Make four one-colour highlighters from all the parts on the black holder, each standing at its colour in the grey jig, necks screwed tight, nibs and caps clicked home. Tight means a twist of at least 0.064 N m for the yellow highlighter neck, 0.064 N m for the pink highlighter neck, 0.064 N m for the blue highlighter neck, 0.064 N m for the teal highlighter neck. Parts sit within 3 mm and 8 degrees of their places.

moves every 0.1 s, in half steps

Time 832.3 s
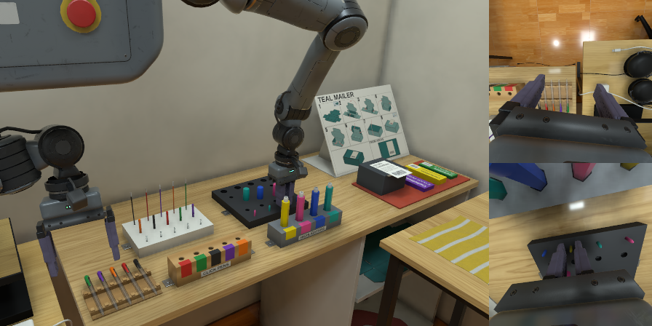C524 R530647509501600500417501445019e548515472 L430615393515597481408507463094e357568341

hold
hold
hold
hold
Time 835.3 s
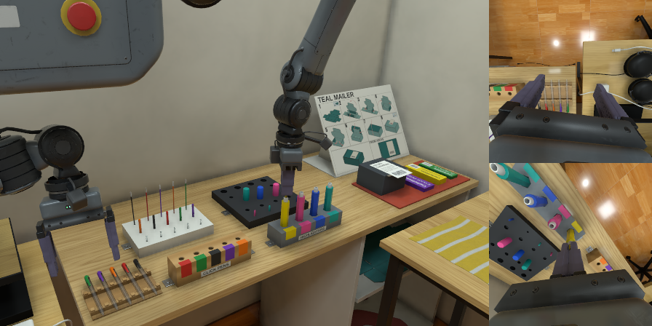C524 R527620476500600500506500400004e554480465 L430615393515597481408507463094e357569341

R500512500
hold
hold
hold
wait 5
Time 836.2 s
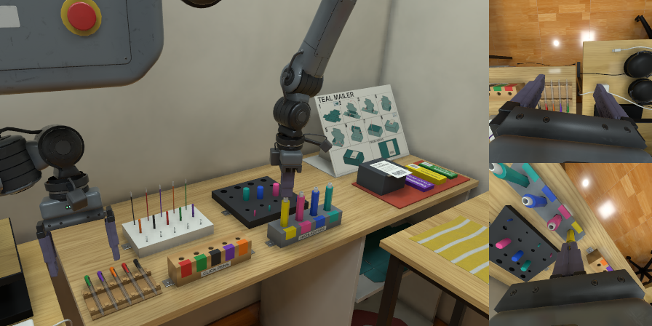C524 R527622476500600500506500400004e554482465 L430615393515597481408507463094e357569341

R500504500
R500508500
R500510500
R500512498
hold
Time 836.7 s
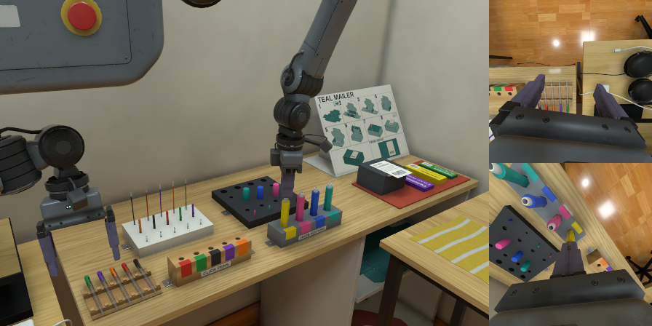C524 R527622476500600500506500400004e554482465 L430615394515597481408507463094e357569341

hold
hold
R498506500
R498500500502500501513
hold
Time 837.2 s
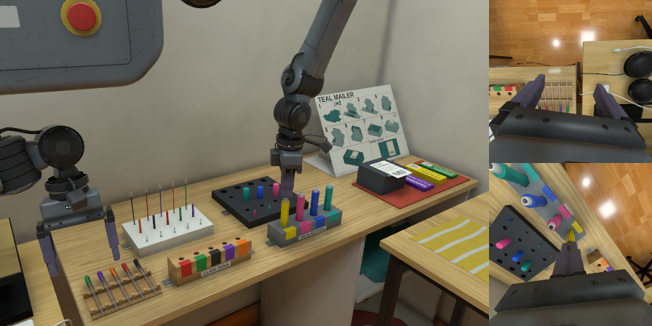C524 R527622476500600501506501400004e554482465 L430615393515597481408507463094e357569341

R500500500500500500500
hold
hold
hold
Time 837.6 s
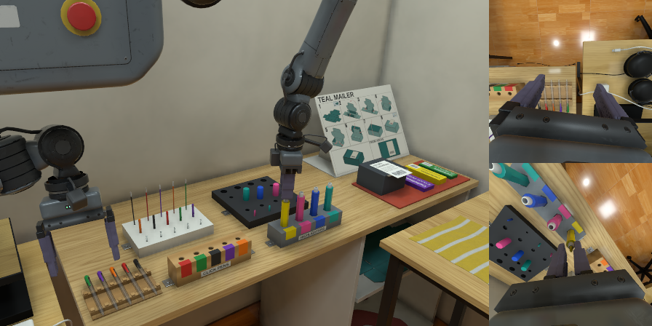C524 R527622476500600500506500400017e554482465 L430615393515597481408507463094e357569341

hold
hold
R500466498
R495440503500500500503
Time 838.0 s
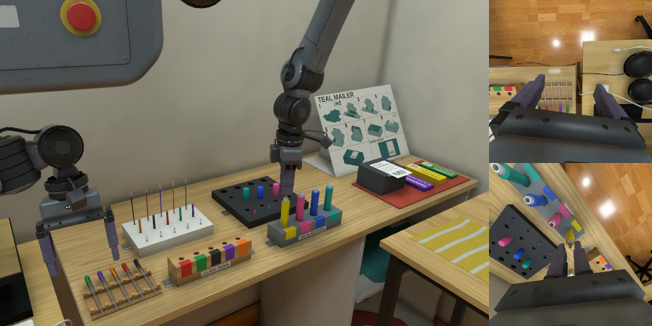C524 R527617475500600500506500400017e553479464 L430615393515597481408507463094e357569341

R476472528
R449522553
R433550565
R435562565
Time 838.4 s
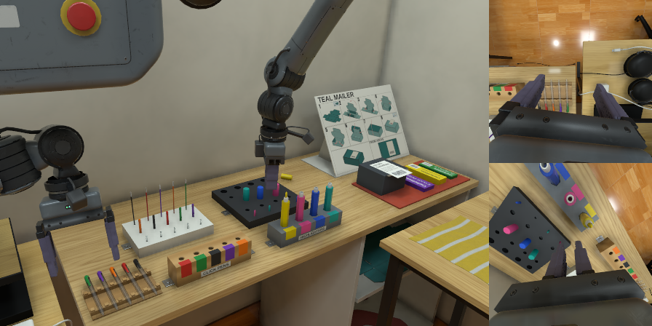C524 R516622487500600500506500400020e554486466 L430615393515597481408507463094e357569341

R447576556
R458586541
R474576522500498498500
R490558509
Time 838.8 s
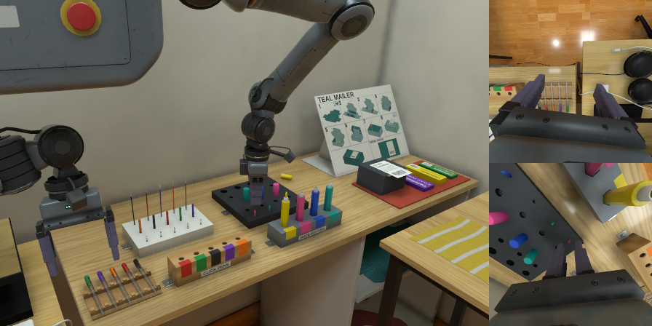C524 R508639494500600500507500400020e550509471 L430615393515597481408507463094e357569341

R499530504500500500500
R502508500
R500500500
hold
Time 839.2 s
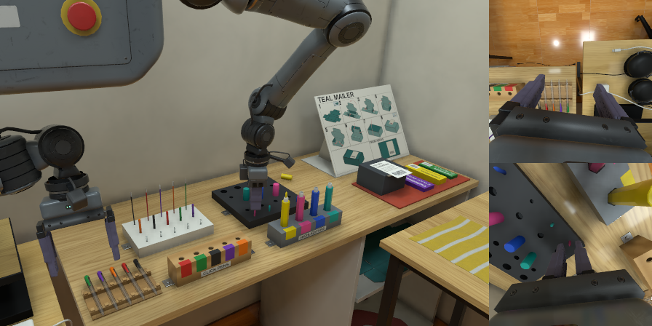C524 R508641495500600500507500400020e549513471 L430615393515597481408507463094e357569341

R500504500
R500520502
R499534502
R498528500
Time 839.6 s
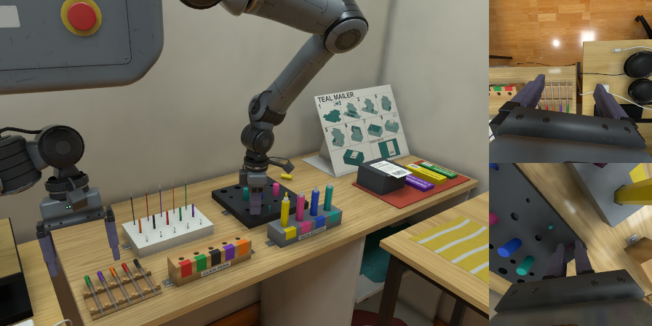C524 R508646495500600500507500400020e548516471 L430615393515597481408507463094e357569341

R500514500
hold
hold
R500500500500500500480
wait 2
